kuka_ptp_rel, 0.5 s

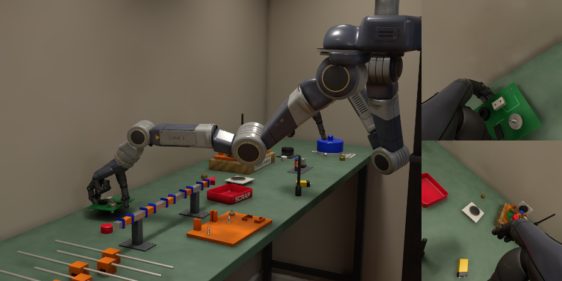R joints 96 17 -70 142 31 -108 -2, 329 -275 179, 0 0 -100, 100 0 0, 96, tips 15 -12 123, 21 106 124, 4 106 125, -13 107 122, -28 104 102. L joints 0 55 24 36 -15 -52 -8, 721 283 38, -1 0 -100, -99 -13 1, 80, tips 15 2 125, 24 -93 126, 6 -93 125, -10 -43 56, -22 -42 51. Torso joints 621. Base. Camera -304 1586 533, 46 -87 -19, -88 -47 1

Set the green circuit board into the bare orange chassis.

R: PTP_REL {A1 -0.03, A2 0.11, A3 0.14, A4 0.02, A5 0.17, A6 -0.04, A7 0.06}
L: PTP_REL {A1 -0.81, A2 0.69, A3 -0.17, A4 4.58, A5 0.05, A6 -5.04, A7 -0.21}
L: GRIP(65.6)
